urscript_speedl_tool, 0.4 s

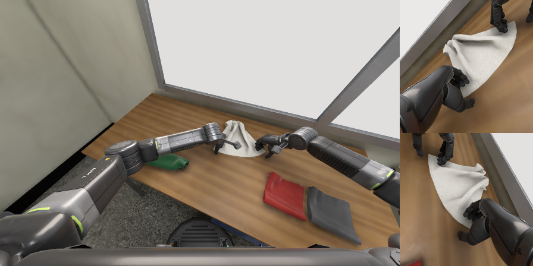R 325 588 377, 4 100 -8, -46 9 89, 40, tips 15 19 124, 21 74 125, 4 74 125, -12 74 122, -27 77 109. L 97 588 398, -4 100 -8, -46 -9 -88, 40, tips 15 -20 124, 21 -74 125, 4 -74 125, -12 -74 121, -28 -76 109. Base. Head 0 49. Camera 1445, 0 76 66, 100 0 0

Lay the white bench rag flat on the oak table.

speedl(in_tool([0.048, -0.037, 0.002, -0.01, 0.04, 0.41]), a=5) # right
rq_move(147) # right
set_thumb([0.000, 0.000, 0.000]) # right
set_index([0.000, 0.000, 0.000]) # right
set_middle([0.000, 0.000, 0.000]) # right
set_ring([0.000, 0.000, 0.000]) # right
set_little([0.000, 0.000, 0.000]) # right
speedl(in_tool([-0.026, 0.033, 0.003, 0.01, 0.00, -0.02]), a=5) # left
rq_move(149) # left
set_thumb([0.000, 0.000, 0.000]) # left
set_index([0.000, 0.000, 0.000]) # left
set_middle([0.000, 0.000, 0.000]) # left
set_ring([0.000, 0.000, 0.000]) # left
set_little([0.000, 0.000, 0.000]) # left
set_base([0.000, 0.000, 0.000])
set_head([0.00, 0.00])
